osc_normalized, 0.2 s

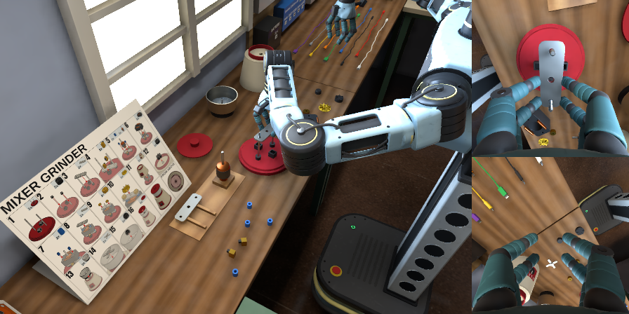R 430 -355 201, 0 0 -100, -83 56 0, 36, tips 19 -26 131, 19 26 131, -19 26 131, -19 -26 131. L 465 144 113, 1 0 -100, 99 -16 1, 26, tips 18 22 131, 19 -20 130, -19 -20 130, -19 21 131. Base. Camera 148 926 815, 35 -62 -70, -87 -49 0

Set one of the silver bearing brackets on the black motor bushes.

[0.000, 0.000, 0.000, 0.000, 0.000, 0.000, 0.36, 0.000, 0.000, 0.000, 0.000, 0.000, 0.000, 0.000, 0.000, 0.000, 0.000, 0.000, 0.000, 0.000, 0.001, -0.071, 0.006, 0.021, 0.000, 0.80, 0.000, 0.000, 0.000, 0.000, 0.000, 0.000, 0.000, 0.000, 0.000, 0.000, 0.000, 0.000, 0.000, 0.000, 0.000]
